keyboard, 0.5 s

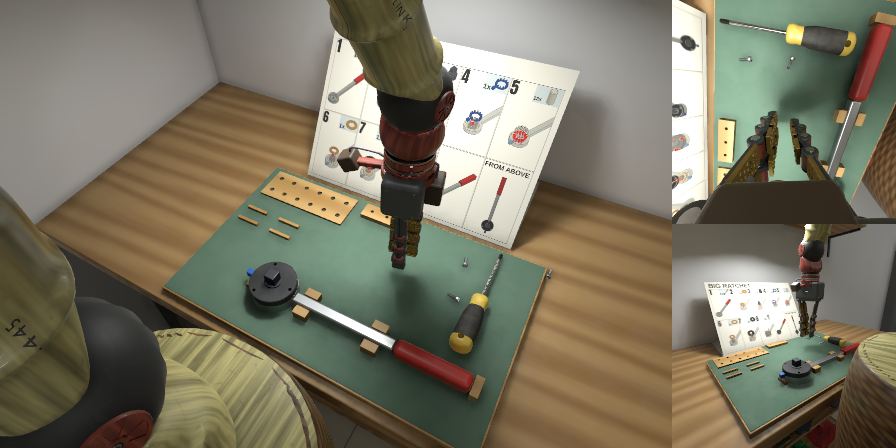R 68 570 440, -1 100 -1, -31 -1 -95, 18. Camera 654, -4 75 66, 100 6 0

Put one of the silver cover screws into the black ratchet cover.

> d57 f3 w5 e46
